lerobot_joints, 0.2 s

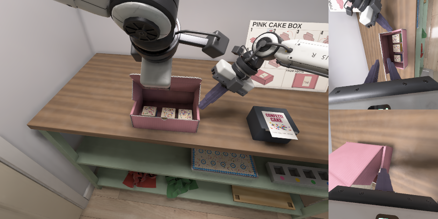R joints 94 42 -101 79 -61 63 -145, 557 -143 947, 5 50 -86, -9 -86 -50, 0. L joints 133 14 -110 112 84 -67 4, 498 -1 1119, 66 -7 -75, -74 8 -66, 29. Torso joints 371. Base. Head 0 46. Camera 151 0 1341, 70 0 -72, 0 -100 0
{"right_j1.pos": 93.8, "right_j2.pos": 41.9, "right_j3.pos": -100.6, "right_j4.pos": 79.3, "right_j5.pos": -61.3, "right_j6.pos": 63.5, "right_j7.pos": -144.7, "right_grip.pos": 0, "left_j1.pos": 133.4, "left_j2.pos": 14.3, "left_j3.pos": -110.3, "left_j4.pos": 111.5, "left_j5.pos": 83.9, "left_j6.pos": -67.1, "left_j7.pos": 3.5, "left_grip.pos": 23, "t1.pos": 370.9, "forward.pos": 0.0, "left.pos": 0.0, "turn_left.pos": 0.0, "pan.pos": 0.0, "tilt.pos": 45.9}

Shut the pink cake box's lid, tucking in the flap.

{"right_j1.pos": 93.7, "right_j2.pos": 41.9, "right_j3.pos": -100.6, "right_j4.pos": 79.2, "right_j5.pos": -61.3, "right_j6.pos": 63.3, "right_j7.pos": -144.7, "right_grip.pos": 0, "left_j1.pos": 133.2, "left_j2.pos": 14.3, "left_j3.pos": -110.6, "left_j4.pos": 111.9, "left_j5.pos": 83.1, "left_j6.pos": -66.9, "left_j7.pos": 4.1, "left_grip.pos": 23, "t1.pos": 370.8, "forward.pos": 0.1, "left.pos": -0.1, "turn_left.pos": 0.0, "pan.pos": 0.0, "tilt.pos": 45.9}
